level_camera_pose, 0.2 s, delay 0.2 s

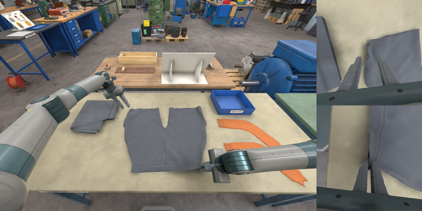R 233 690 229, -17 96 24, 1 -24 97, 8. L -240 643 637, 36 93 0, 93 -36 -1, 40. Base. Head 0 45. Camera 717, 0 71 71, 100 0 0
R558673307483596524501476597008 L440661409536593500593464499040 B500500500 E500500

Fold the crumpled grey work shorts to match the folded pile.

R558673307483596524501476597007 L439660409534594500594466499040
